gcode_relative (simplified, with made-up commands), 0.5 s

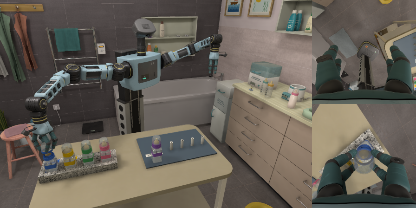R 185 -772 167, 12 -7 -99, -93 -36 -8, 28, tips 19 -22 130, 19 23 130, -19 22 130, -19 -23 131. L 428 363 369, 0 0 -100, 52 -86 0, 112, tips 19 66 131, 19 -66 131, -19 -66 131, -19 66 131. Base. Camera 1104 -968 757, -62 66 -42, 73 69 0

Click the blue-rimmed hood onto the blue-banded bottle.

T1 G91 G1 X4.5 Y-2.3 Z-7.3 A-1.1 B-1.9 C0.0 S13.2
T2 G91 G1 X-0.1 Y0.3 Z-0.1
